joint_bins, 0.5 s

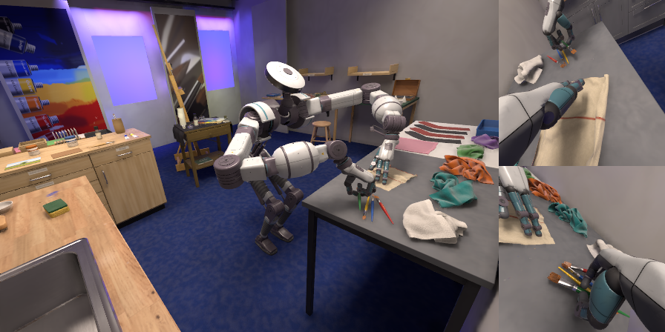R joints 107 57 -71 117 62 -65 35, 735 -171 833, 1 2 -100, 90 44 2, 0, tips 24 43 133, 27 70 135, 9 54 81. L joints 142 52 -113 110 103 -55 -18, 690 177 821, -8 23 -97, -34 91 24, 35, tips 73 -128 92, 38 -177 119, 6 -190 125. Torso joints 279. Base. Camera 1107 -1068 1407, -72 57 -41, 65 76 -8

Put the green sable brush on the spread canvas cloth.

130 124 128 129 126 121 135 0 128 128 128 128 128 128 128 128 128 130 129 130 128 130 125 127 74 128 128 128 128 128 128 128 128 128 128 128 128 128
